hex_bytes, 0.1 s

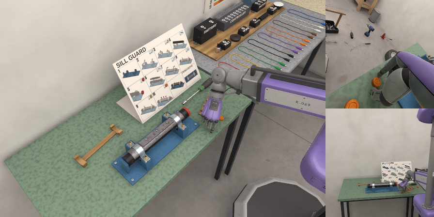R 203 914 691, 0 100 0, -33 0 -94, 14, tips 15 25 122, 15 71 123, 6 36 87, -9 31 78, -18 32 70. Base. Camera 929, -2 75 66, 100 2 0

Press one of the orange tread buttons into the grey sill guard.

800800800800800800ECF7FF8237FF8007CB7FA800800800800800800800800800800800800
